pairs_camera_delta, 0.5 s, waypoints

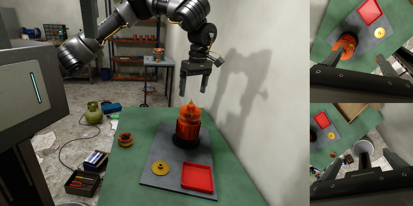R -120 -86 199, -4 89 45, -39 40 -83, 110. L 148 -46 648, -5 89 45, -90 16 -41, 90. Base. Camera 1372, 4 -89 -45

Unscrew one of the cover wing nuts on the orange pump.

R: position x=+0 y=+0 z=-1 | L: position x=+32 y=+27 z=+116 rotation rx=-1.6 ry=+34.1 rz=+17.2 | base forward=+0 left=+0 turn_left=+0.0
